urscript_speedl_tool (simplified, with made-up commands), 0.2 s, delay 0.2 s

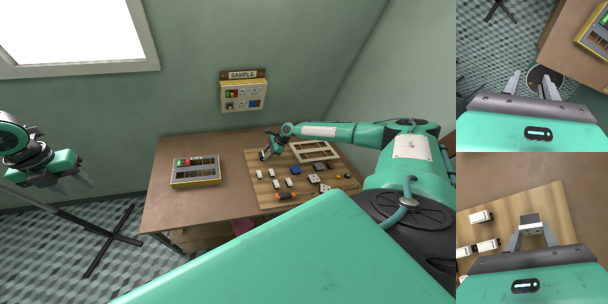R 209 664 557, -46 89 -3, -5 1 100, 43. L -434 396 212, -1 100 -1, 92 1 40, 48. Base. Head -24 49. Camera 713, 0 75 66, 100 0 0

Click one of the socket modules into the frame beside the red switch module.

right: speedl(in_tool([0.008, 0.001, -0.009, -0.01, -0.70, 0.00]), a=5)
right: rq_move(178)
left: speedl(in_tool([0.000, 0.000, 0.000, 0.00, 0.00, 0.00]), a=5)
left: rq_move(143)
set_base([0.000, 0.000, 0.00])
set_head([0.00, 0.00])
